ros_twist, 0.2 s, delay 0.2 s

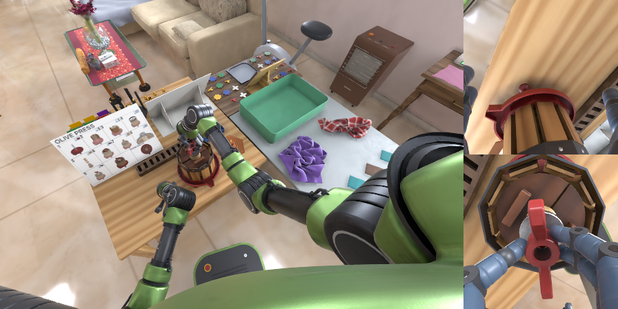R 626 20 1010, -1 0 -100, -48 -88 0, 24, tips 0 -21 144, 12 17 145, -12 22 146. L 439 150 941, 25 7 -97, 69 69 22, 126, tips 0 75 145, 12 -74 146, -12 -74 146. Base. Camera 98 -19 1757, 49 -14 -86, -28 -96 0

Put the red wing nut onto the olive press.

right_twist: {linear: {x: 0.000, y: 0.000, z: 0.000}, angular: {x: 0.00, y: 0.00, z: -0.02}}
right_gripper: {position: 0.030}
right_thumb: {thumb_x: 0.000, thumb_y: -0.015, thumb_z: 0.001}
right_index: {index_x: 0.000, index_y: 0.013, index_z: 0.001}
right_middle: {middle_x: 0.000, middle_y: 0.016, middle_z: 0.001}
left_twist: {linear: {x: 0.000, y: 0.000, z: 0.000}, angular: {x: 0.00, y: 0.00, z: 0.00}}
left_gripper: {position: 0.126}
left_thumb: {thumb_x: 0.000, thumb_y: 0.000, thumb_z: 0.000}
left_index: {index_x: 0.000, index_y: 0.000, index_z: 0.000}
left_middle: {middle_x: 0.000, middle_y: 0.000, middle_z: 0.000}
cmd_vel: {linear: {x: 0.000, y: 0.000}, angular: {z: 0.00}}
